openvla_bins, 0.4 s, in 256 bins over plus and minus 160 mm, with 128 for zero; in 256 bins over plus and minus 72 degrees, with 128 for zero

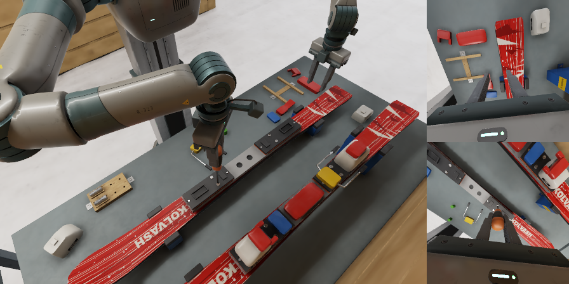R 8 39 625, 4 58 82, -33 78 -53, 29. L 413 -234 953, 4 58 81, 62 62 -47, 50. Base. Camera 801, -4 -58 -81

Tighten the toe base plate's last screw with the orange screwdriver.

128 130 131 128 128 128 0 128 128 128 128 128 128 99 128 128 128
